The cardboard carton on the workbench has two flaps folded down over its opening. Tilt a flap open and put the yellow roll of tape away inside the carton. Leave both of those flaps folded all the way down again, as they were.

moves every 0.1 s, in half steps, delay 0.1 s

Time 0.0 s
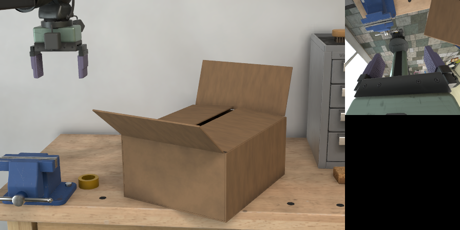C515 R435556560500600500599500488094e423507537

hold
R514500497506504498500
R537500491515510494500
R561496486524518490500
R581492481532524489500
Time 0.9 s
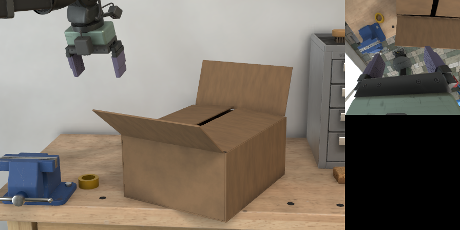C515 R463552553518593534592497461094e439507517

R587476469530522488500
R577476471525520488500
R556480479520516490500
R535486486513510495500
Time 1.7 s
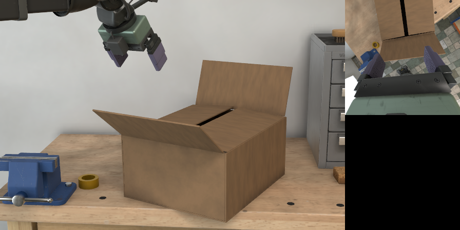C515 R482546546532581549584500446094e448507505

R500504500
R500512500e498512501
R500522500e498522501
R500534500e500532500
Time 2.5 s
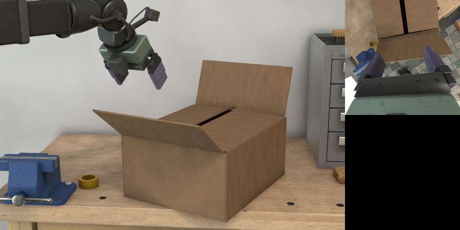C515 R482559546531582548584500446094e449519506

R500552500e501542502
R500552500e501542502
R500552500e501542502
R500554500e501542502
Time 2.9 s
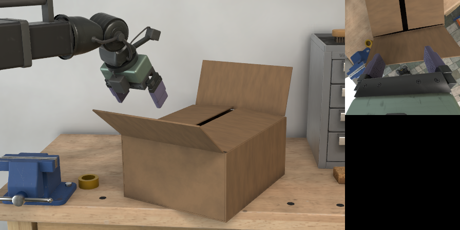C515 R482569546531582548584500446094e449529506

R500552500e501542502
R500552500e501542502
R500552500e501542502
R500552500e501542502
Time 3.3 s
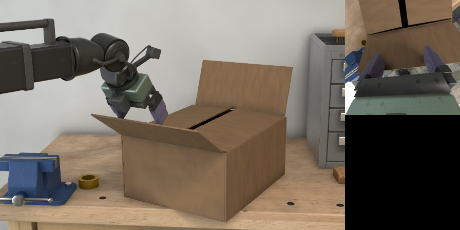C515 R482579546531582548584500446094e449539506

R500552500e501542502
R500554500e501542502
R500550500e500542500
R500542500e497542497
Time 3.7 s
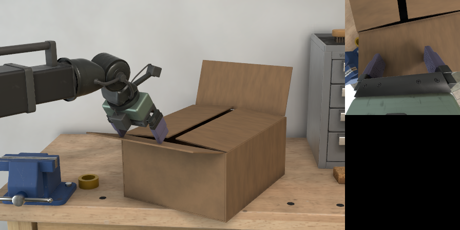C515 R482589546531582548584500446094e448549505

R500530500e497534497
R500514500e500516500
hold
hold
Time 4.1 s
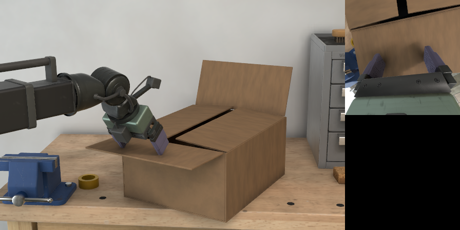C515 R482593546532581549584500446094e448554505

R518492519510498503500
R539482538524496506500
R555472551534492510500
R562464557540490514500
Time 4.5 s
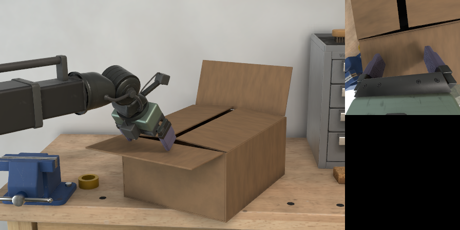C515 R489590553526574562585512449094e457554507

R558464563539494523500
R547466568536496531500
R536470574529496536500
R531472578525496540500
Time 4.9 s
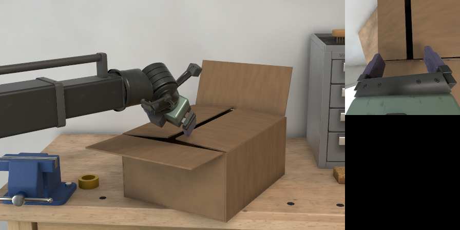C515 R499583568509559580581543459094e475554514

R532478580520496544500
R534482575512496545500
R536492557501494540500
R533502539494494533500
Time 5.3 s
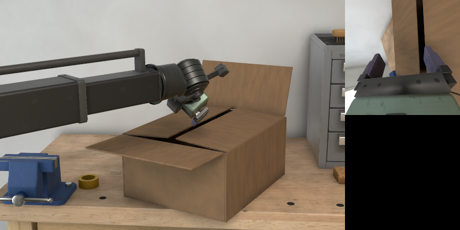C515 R507579584488553584563569465094e493554528

R522506522493496520500
R513506510494496511500
hold
R503502501
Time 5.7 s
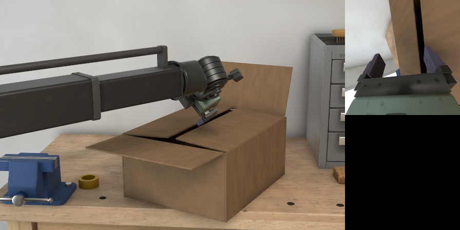C515 R510580587480555581556574464094e500554532

R501500502500500500500
hold
hold
hold
R491506506496500495500
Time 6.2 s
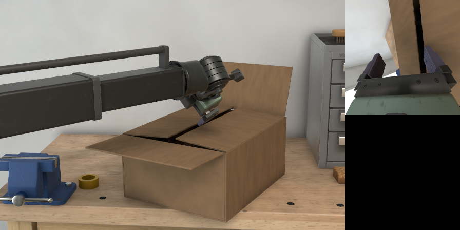C515 R510580587480555581556574464094e500554532

R483514511494500490500
R479518513490502485500
R481520512489502483500
R483518511490500485500
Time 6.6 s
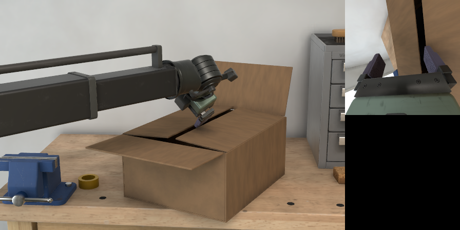C515 R507583590486561578562567459093e494554536

R489514509490500487500
R491514506491500489500
R490514506489498489500
R489520509485496489500
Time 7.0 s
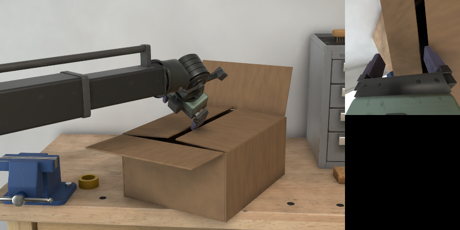C515 R504587591492568573569557455094e489554540

R489526509480494489500
R488526507477492492500
R489526509479492496500
R491524506477490503500
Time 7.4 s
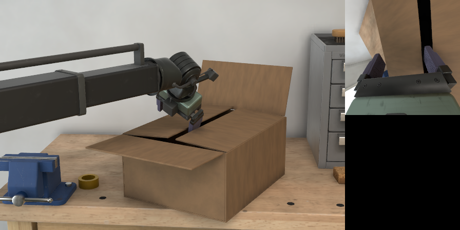C515 R501592593494578562575544451094e486554547

R491520506477488512500
R492516507477488518500
R493512505478486522500
R496502501486486525500
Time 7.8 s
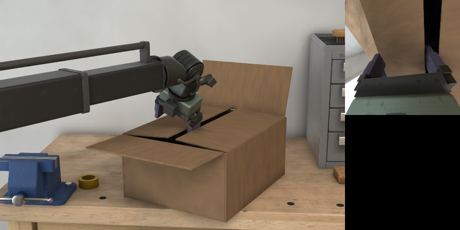C515 R499596595482587546576542450094e492554555

R499492503494488528500
R499480503506494530500
R498470501518500529500
R499462498524504527500
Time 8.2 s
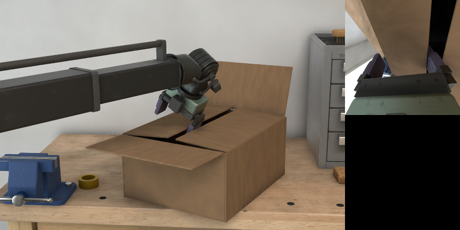C515 R499593595461581544568557455094e501554555

R500456500526506526500
R498450501528506527500
R496446501529508529500
R495438504531512533500
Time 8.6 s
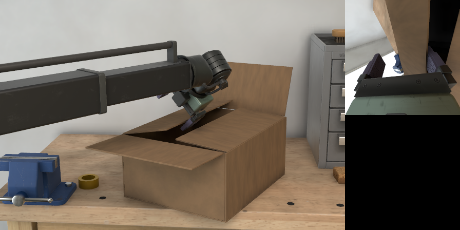C515 R499584595448561560553578466094e505554549

R493432505533516534500
R490430506534522532500
R479430513533524530500
R457432528530518531500
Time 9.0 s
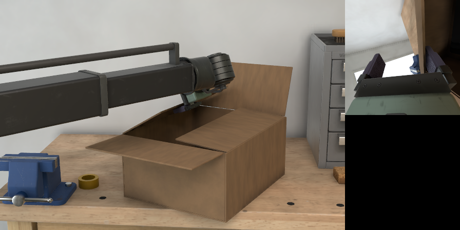C515 R497569596447532578528594481094e502554542

R439440542525510531500
R432458545515504522500
R435478541509502511500
R454490529
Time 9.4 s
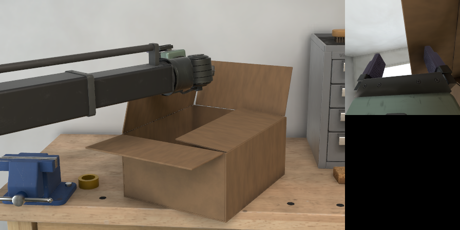C515 R484559605448511585510599493094e489554547

R473498518
R489498509500500500500
hold
hold
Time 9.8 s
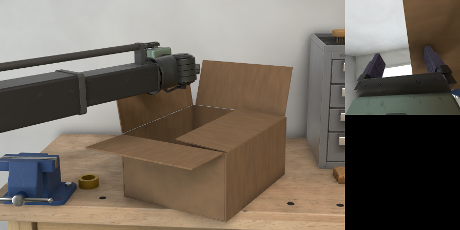C515 R478559608448509585509599494094e486554549

hold
R488506470497500497500
R475514439493500494496
R460522417489500489500
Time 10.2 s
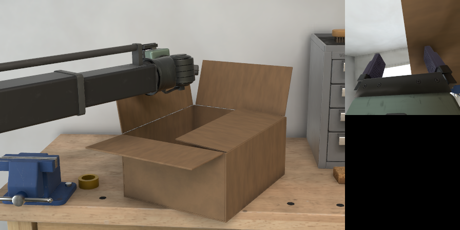C515 R476560602449512585511599492094e483554543

R446532409484502487494
R430542416478504487500
R415550433471506488500
R406562465462508487500
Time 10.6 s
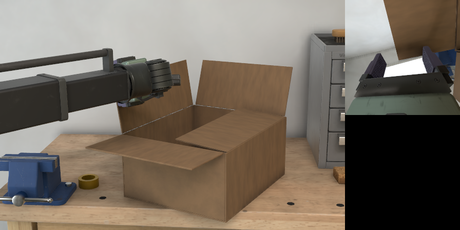C515 R461569584453530583519595477088e466554526

R406570492455510486500
R419576518449510486500
R436576534445510486500
R456572546444508484500
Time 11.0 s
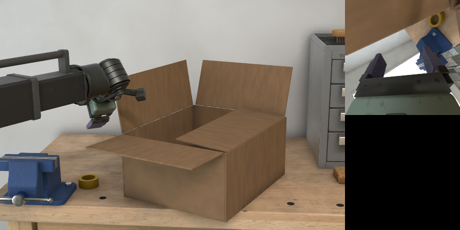C515 R443584586464563569525578442088e445554533

R472566548446508483500
R486560546446508483500
R494552543447508480500
R500542537448508478500
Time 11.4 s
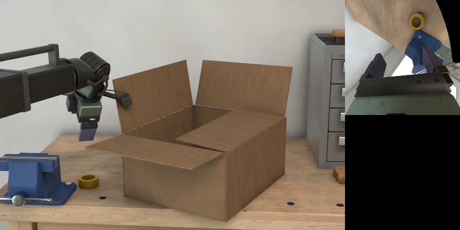C515 R439597597478590539529544415088e437554556

R504532531450508477500
R503520525454508477500
R503510518462506481500
R502504510474504484500
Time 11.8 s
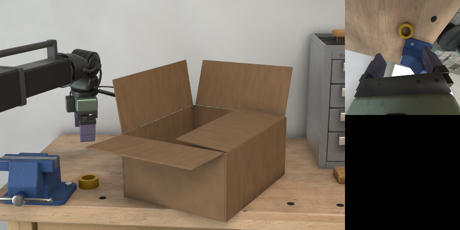C515 R439602602496600507528508404088e431554576

R500500506486504491500
R499500503492502497500
hold
hold
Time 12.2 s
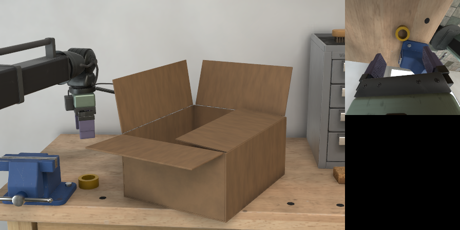C515 R439602603500600500526500404088e430554580

R500504500
R500514500e502514499
R500528500e502528499
R500542500e500538500
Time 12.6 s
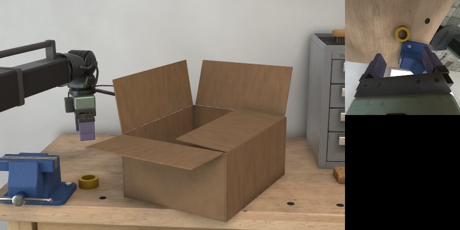C515 R439606603500600500527500404088e430557580

R500554500e500544500
R500556500e500544500
R500556500e500542500
R500556500e500542500
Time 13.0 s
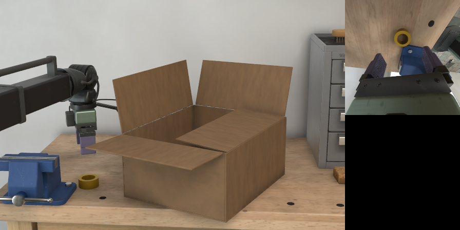C515 R439616603500600500527500404088e430567580

R500554500e500542500
R500556500e500542500
R500556500e500542500
R500552500e500542500
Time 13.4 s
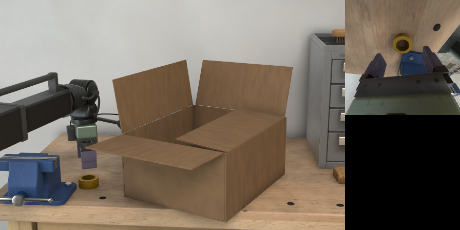C515 R439626603500600500527500404088e430577580

R500544500e500542500
R500528500e500528500
hold
hold
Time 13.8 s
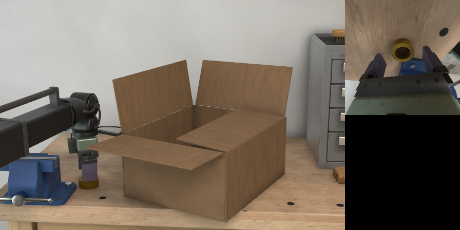C515 R439632603500600500527500404088e430583580

hold
hold
hold
R500508500e500508500
R500522500e500522500
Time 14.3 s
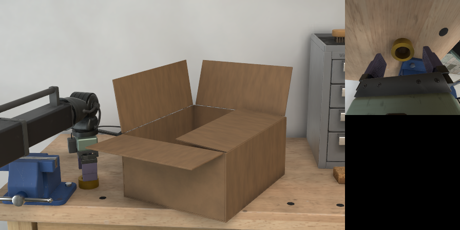C515 R439632603500600500527500404088e430584580

R501530502e500530500
R501524502e500524500
R500512500e499512498
hold
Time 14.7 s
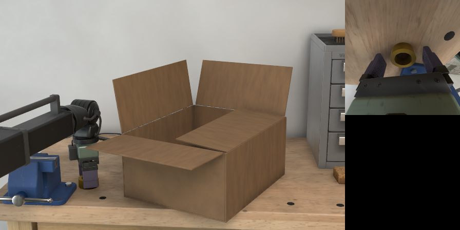C515 R439637603500600500527500404088e430588580

hold
R500498500500500500460
R500500500500500500460
R500500500500500500460
R500500500500500500460
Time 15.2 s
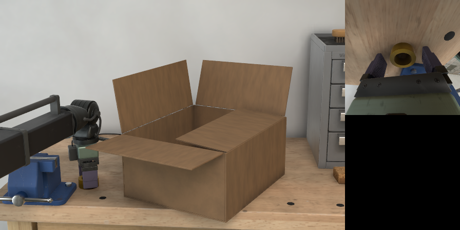C515 R439637603500600500527500404071e430588580

R500500500500500500460
R500500500500500500460
R500500500500500500490
R500500500500500500490
R500500500500500500490
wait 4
R500498500
R500492500
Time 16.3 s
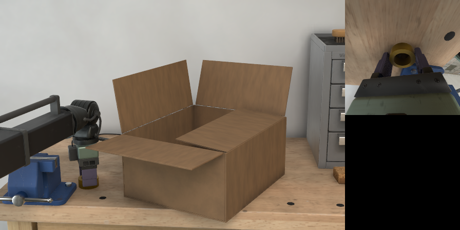C515 R439637603500600500527500404054e430588580

R500482500e499482498
R500472500e499472498
R500460500e499464498
R500450500e499458498
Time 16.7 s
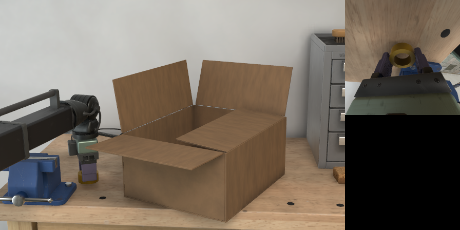C515 R439631603500600500527500404054e430582580

R500442500e499456498
R500442500e499456498
R500444500e499458498
R500442500e499458498
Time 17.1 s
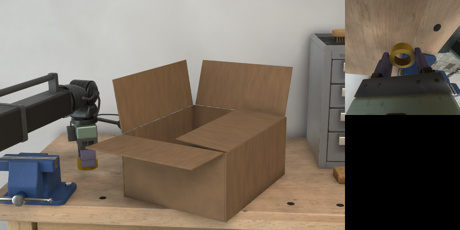C515 R439621603500600500527500404054e430572580

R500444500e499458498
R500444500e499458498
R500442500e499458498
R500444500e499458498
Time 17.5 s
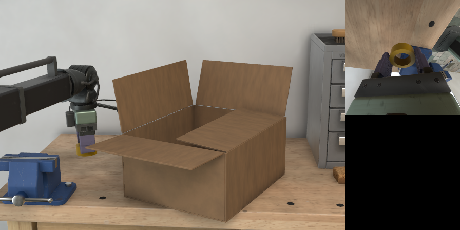C515 R439611603500600500527500404054e430562580

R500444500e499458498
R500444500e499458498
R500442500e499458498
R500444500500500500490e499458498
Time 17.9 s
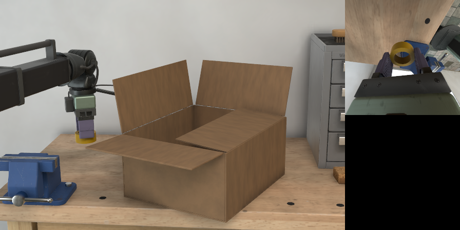C515 R439601603500600500527500404044e430552580

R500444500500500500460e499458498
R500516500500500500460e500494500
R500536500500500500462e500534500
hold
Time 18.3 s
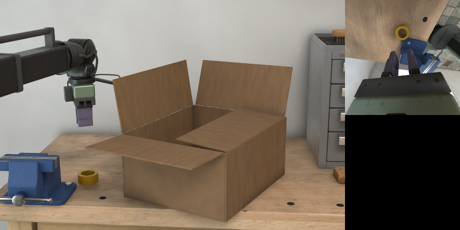C515 R439600603500600500527500404008e430551580

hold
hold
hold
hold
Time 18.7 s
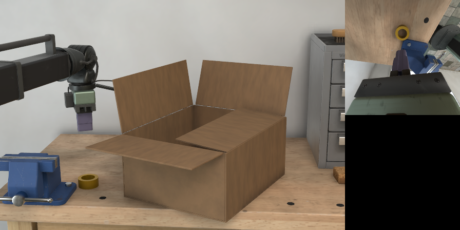C515 R439600603500600500527500404000e430552580

R500500500500500500540
R500500500500500500540
R500500500500500500540
R500500500500500500540
R500500500500500500540
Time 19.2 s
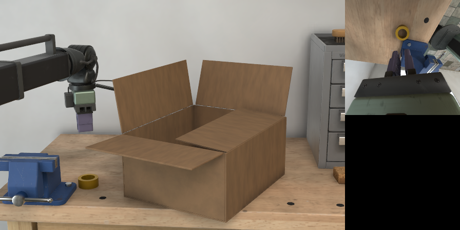C515 R439600603500600500527500404027e430552580

R500500500500500500540
R500500500500500500539
hold
hold
